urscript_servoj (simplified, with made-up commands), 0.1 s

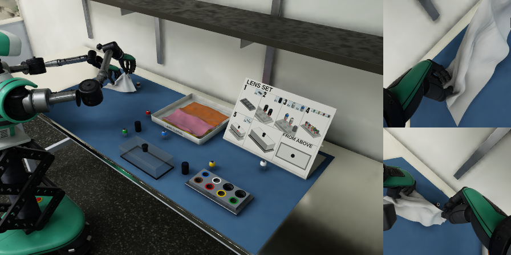R joints 101 42 -75 83 -111 68 -148, 668 -166 137, 10 6 -99, 98 18 11, 0, tips 16 39 125, 20 52 126, 4 51 126, -13 47 122, -28 49 109. L joints 86 12 -69 67 43 -69 44, 683 -17 15, 7 -3 -100, -98 16 -7, 17, tips 16 -34 123, 21 -65 124, 4 -66 124, -13 -64 122, -28 -66 110. Torso joints 209. Base. Camera -373 -1602 906, 62 56 -55, 67 -74 0
right: servoj([1.7707, 0.7393, -1.3082, 1.4571, -1.9380, 1.1826, -2.5752])
right: rq_move(255)
right: set_thumb([0.016, 0.039, 0.125])
right: set_index([0.020, 0.052, 0.126])
right: set_middle([0.004, 0.051, 0.126])
right: set_ring([-0.013, 0.047, 0.122])
right: set_little([-0.028, 0.049, 0.109])
left: servoj([1.4948, 0.2044, -1.2069, 1.1683, 0.7488, -1.2112, 0.7763])
left: rq_move(211)
left: set_thumb([0.016, -0.034, 0.123])
left: set_index([0.021, -0.065, 0.124])
left: set_middle([0.004, -0.066, 0.124])
left: set_ring([-0.013, -0.064, 0.122])
left: set_little([-0.028, -0.066, 0.110])
set_torso([0.209])
set_base([0.000, 0.000, 0.0000])

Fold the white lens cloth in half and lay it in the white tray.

right: servoj([1.7704, 0.7379, -1.3083, 1.4539, -1.9375, 1.1819, -2.5769])
right: set_thumb([0.017, 0.061, 0.117])
right: set_index([0.020, 0.040, 0.121])
right: set_middle([0.004, 0.044, 0.123])
left: servoj([1.4924, 0.2018, -1.2101, 1.1643, 0.7387, -1.1999, 0.7802])
left: rq_move(218)
left: set_thumb([0.016, -0.037, 0.122])
left: set_index([0.021, -0.064, 0.125])
left: set_middle([0.004, -0.066, 0.125])
left: set_little([-0.028, -0.065, 0.110])
